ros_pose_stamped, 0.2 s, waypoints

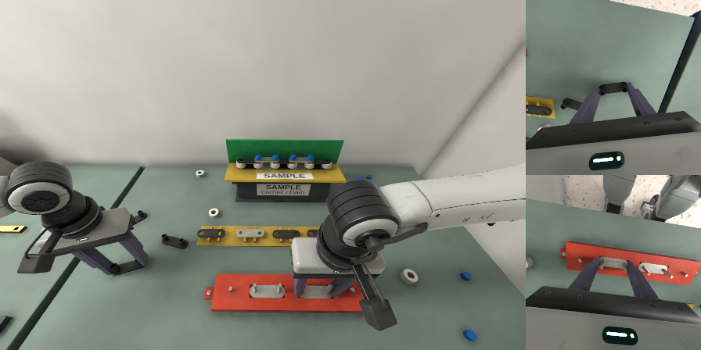R 300 -87 40, 0 0 -100, -10 99 0, 67. L 314 350 21, 0 0 -100, -39 92 0, 63. Base. Camera 153 9 483, 73 8 -68, 11 -99 0
right_pose: {position: {x: 0.3003, y: -0.0867, z: 0.0400}, orientation: {x: -0.051, y: 0.999, z: 0.002, w: 0.001}}
right_gripper: {position: 0.0665}
left_pose: {position: {x: 0.3137, y: 0.3497, z: 0.0206}, orientation: {x: -0.198, y: 0.980, z: 0.002, w: 0.001}}
left_gripper: {position: 0.0632}
base: {forward: 0.0000, left: 0.0000, turn_left: 0.000}

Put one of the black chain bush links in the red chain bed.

right_pose: {position: {x: 0.3003, y: -0.0867, z: 0.0599}, orientation: {x: -0.051, y: 0.999, z: 0.001, w: 0.000}}
left_pose: {position: {x: 0.3138, y: 0.3496, z: 0.0407}, orientation: {x: -0.192, y: 0.981, z: 0.001, w: 0.000}}
left_gripper: {position: 0.0505}
base: {forward: 0.0003, left: 0.0000, turn_left: 0.000}
